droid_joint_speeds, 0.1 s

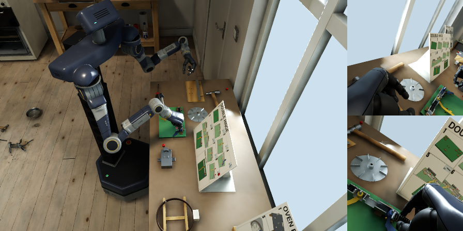R joints 31 36 -71 104 27 -76 28, 462 -5 951, -6 12 -99, 90 43 0, 2, tips 15 34 124, 16 58 125, 7 45 63, -10 42 56, -22 42 51. L joints 85 37 -39 82 90 -104 -7, 385 376 1039, -7 -82 -57, -100 9 0, 9, tips 15 -30 124, 15 -64 125, 7 -44 74, -10 -40 66, -22 -39 60. Torso joints 652. Base. Camera 807 -908 2077, -25 63 -74, 93 37 0

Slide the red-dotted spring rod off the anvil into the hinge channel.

[-0.81, 0.17, 0.07, -0.35, -0.31, 0.06, 0.63, 1.00, 0.000, 0.000, 0.000, 0.000, 0.000, 0.000, 0.000, 0.000, 0.000, 0.000, 0.000, 0.000, 0.000, 0.000, 0.000, 0.00, 0.00, 0.00, 0.00, 0.00, 0.00, 0.00, 0.91, 0.000, 0.000, 0.000, 0.000, 0.000, 0.000, 0.000, 0.000, 0.000, 0.000, 0.000, 0.000, 0.000, 0.000, 0.000, 0.001, 0.000, 0.000, 0.00]
